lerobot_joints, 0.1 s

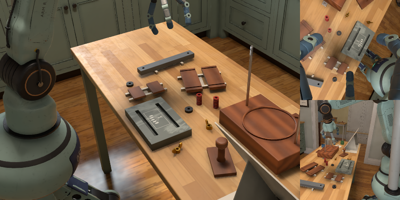R joints -41 9 97 -34 81 -154, 387 169 294, 16 -47 -87, -91 -40 5, 106, tips 0 -62 146, 53 30 147, -53 30 147. Torso joints 228. Base. Camera 284 -915 779, 1 82 -57, 99 -7 -8
{"j1.pos": -40.6, "j2.pos": 9.5, "j3.pos": 96.8, "j4.pos": -34.3, "j5.pos": 80.9, "j6.pos": -153.8, "grip.pos": 75, "thumb_x.pos": 0.0, "thumb_y.pos": -62.1, "thumb_z.pos": 146.5, "index_x.pos": 52.8, "index_y.pos": 30.1, "index_z.pos": 146.6, "middle_x.pos": -52.8, "middle_y.pos": 30.1, "middle_z.pos": 146.6, "t1.pos": 227.8, "forward.pos": 0.0, "left.pos": 0.0, "turn_left.pos": 0.0}

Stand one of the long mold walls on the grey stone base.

{"j1.pos": -34.9, "j2.pos": 23.2, "j3.pos": 78.6, "j4.pos": -21.4, "j5.pos": 84.0, "j6.pos": -155.3, "grip.pos": 66, "thumb_x.pos": 0.0, "thumb_y.pos": -60.0, "thumb_z.pos": 147.5, "index_x.pos": 41.8, "index_y.pos": 24.1, "index_z.pos": 146.6, "middle_x.pos": -41.8, "middle_y.pos": 24.1, "middle_z.pos": 146.6, "t1.pos": 227.7, "forward.pos": 0.0, "left.pos": -0.1, "turn_left.pos": 0.0}
